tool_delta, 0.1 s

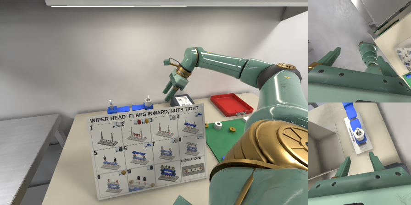R 60 358 565, -50 86 -4, -8 0 100, 56. L -484 166 -67, 0 100 0, 66 0 75, 110. Base. Head -49 35. Camera 568, 0 58 81, 100 0 0

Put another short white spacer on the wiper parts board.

R555508509505500491500 L500500500500500500500 B500500500 E501500
